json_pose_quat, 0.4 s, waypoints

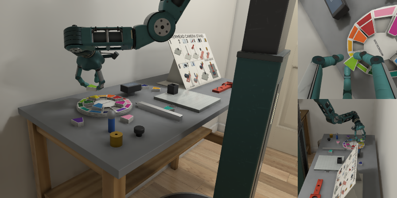R 447 158 76, 24 -35 -90, -30 86 -41, 33, tips 0 -20 150, 23 14 152, -24 14 152. Base. Camera -220 762 317, 53 -79 -32, -82 -57 5
{"arm": {"position": [0.447, 0.158, 0.076], "rotation": [0.090, -0.177, 0.960, -0.199], "gripper": 0.033, "thumb": [0.000, -0.020, 0.150], "index": [0.023, 0.014, 0.152], "middle": [-0.024, 0.014, 0.152]}, "base": [0.000, 0.000, 0.000]}

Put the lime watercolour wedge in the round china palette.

{"arm": {"position": [0.431, 0.193, 0.059], "rotation": [0.102, -0.195, 0.956, -0.192], "gripper": 0.018, "thumb": [0.000, -0.020, 0.149], "index": [0.013, 0.007, 0.148], "middle": [-0.014, 0.007, 0.147]}}
